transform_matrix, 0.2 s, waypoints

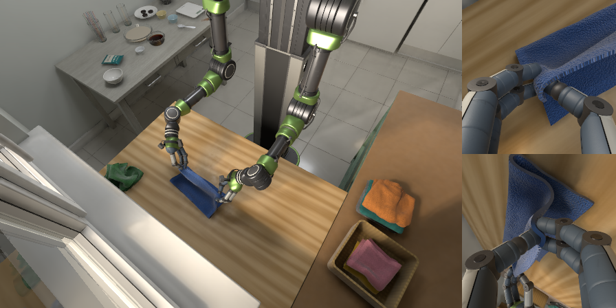R 544 -141 872, 33 48 -82, -83 -26 -49, 0, tips 0 -6 142, 12 6 144, -12 7 144. L 571 95 869, 64 -33 -69, -60 -78 -18, 0, tips 0 7 142, 12 -6 145, -12 -4 144. Base. Camera 820 407 1833, -40 -35 -85, -57 82 -7
right matrix: 0.445 -0.832 0.330 0.544 -0.840 -0.261 0.476 -0.141 -0.310 -0.489 -0.815 0.872; gripper: 0.000; thumb: 0.000 -0.006 0.142; index: 0.012 0.006 0.144; middle: -0.012 0.007 0.144
left matrix: 0.481 -0.599 0.640 0.571 -0.532 -0.780 -0.330 0.095 0.697 -0.182 -0.694 0.869; gripper: 0.000; thumb: 0.000 0.007 0.142; index: 0.012 -0.006 0.145; middle: -0.012 -0.004 0.144
base: 0.000 0.000 0.000

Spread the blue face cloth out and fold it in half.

right matrix: 0.420 -0.856 0.303 0.556 -0.827 -0.224 0.515 -0.141 -0.373 -0.467 -0.802 0.890; thumb: 0.000 0.008 0.134; index: 0.012 -0.004 0.139; middle: -0.012 -0.004 0.139
left matrix: 0.499 -0.593 0.632 0.583 -0.516 -0.789 -0.333 0.095 0.697 -0.160 -0.699 0.884; thumb: 0.000 -0.008 0.135; index: 0.012 0.007 0.139; middle: -0.012 0.007 0.139
